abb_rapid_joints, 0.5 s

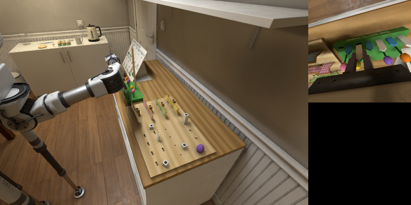R joints 4 102 -97 94 85 -84 90, 701 360 913, 27 -4 -96, 0 100 -4, 19. Torso joints 621. Base. Camera 561 -578 1498, 29 73 -62, 93 -37 1
MoveAbsJ [3.7,101.9,-97.5,93.5,85.5,-84.0,89.8], vmax, fine, tool0;
g_MoveTo 18.9;
Set_torso [621.2];
Set_base [0.0,0.0,0.0];

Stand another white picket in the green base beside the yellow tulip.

MoveAbsJ [3.3,100.9,-98.3,93.1,84.6,-83.9,90.2], vmax, fine, tool0;
g_MoveTo 0.0;
